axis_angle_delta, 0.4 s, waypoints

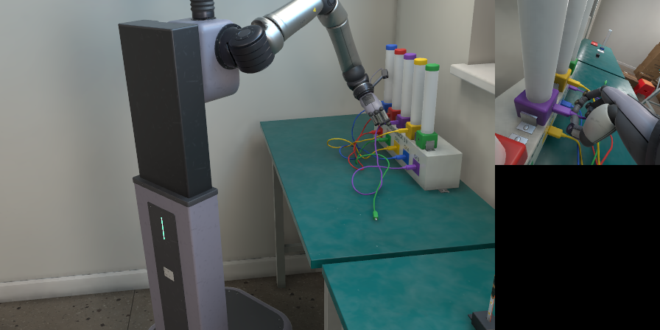R 483 -323 122, 31 -38 -87, -77 -64 0, 0, tips 13 31 91, 18 44 92, 5 38 53, -8 36 47. Base. Camera -905 -1134 653, 64 67 -38, 70 -71 -5

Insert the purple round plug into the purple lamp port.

position: -0.1 0.1 0.0; rotation: 0.21 0.61 0.76 0.2; gripper: 0.8; thumb: 0.1 -0.5 0.0; index: -0.3 0.9 -0.1; middle: 0.0 -0.1 0.8; ring: 0.0 -0.3 0.8
base: 0.0 0.0 0.0
